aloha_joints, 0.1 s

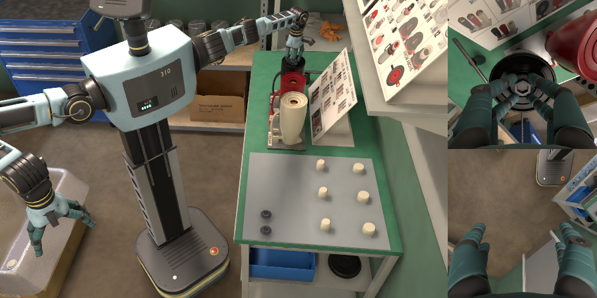R joints 8 106 3 110 -71 95 111, 379 -418 492, 0 0 -100, 0 100 0, 112, tips 19 -66 131, 19 66 131, -19 66 131, -19 -66 131. L joints -56 54 82 34 -117 85 -159, -63 777 260, 0 0 -100, 35 -94 0, 14, tips 20 15 130, 19 -15 131, -19 -13 131, -19 14 131. Torso joints 910. Base. Camera 1029 -362 1284, -58 38 -72, 58 81 -4
[-0.980, 0.949, 1.433, 0.588, -2.050, 1.485, -2.777, 0.13, 0.020, 0.015, 0.130, 0.019, -0.015, 0.131, -0.019, -0.013, 0.131, -0.019, 0.014, 0.131, 0.139, 1.844, 0.057, 1.928, -1.245, 1.659, 1.932, 1.00, 0.019, -0.066, 0.131, 0.019, 0.066, 0.131, -0.019, 0.066, 0.131, -0.019, -0.066, 0.131, 0.910, 0.000, 0.000, 0.000]

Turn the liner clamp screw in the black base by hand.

[-0.988, 0.951, 1.428, 0.586, -2.036, 1.483, -2.950, 0.14, 0.019, 0.019, 0.130, 0.019, -0.018, 0.130, -0.019, -0.018, 0.130, -0.019, 0.018, 0.130, 0.138, 1.844, 0.058, 1.928, -1.245, 1.659, 1.932, 1.00, 0.019, -0.066, 0.131, 0.019, 0.066, 0.131, -0.019, 0.066, 0.131, -0.019, -0.066, 0.131, 0.910, 0.000, 0.000, 0.000]
